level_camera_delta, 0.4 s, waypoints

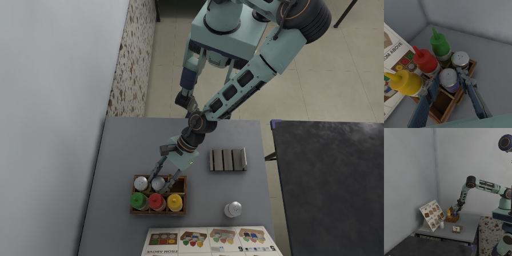R -95 766 142, -51 71 -49, -70 0 72, 47. Base. Camera 872, 3 91 42, 100 -3 0

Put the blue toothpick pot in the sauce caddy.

R500501500500500500511 B500500500
